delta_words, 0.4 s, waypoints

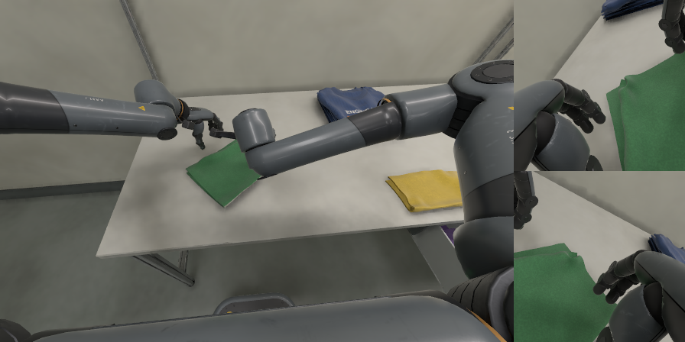R -1 438 413, -5 100 6, 30 -4 95, 62, tips 17 8 124, 27 86 125, 6 86 124, -16 86 121. L -157 441 484, 6 100 0, -53 3 -84, 62, tips 17 -8 124, 27 -86 124, 6 -86 125, -16 -86 121. Base. Head -5 52. Camera 1364, 0 79 61, 100 0 0

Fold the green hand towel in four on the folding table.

R left 22 down 44 near 25 cw 18 tipleft 2 open 1t500500500i500501500m500500500r500500500 L right 28 down 43 away 5 tipnear 1 cw 18 tipright 1t500500500i500500500m500500500r500500500 B500500500
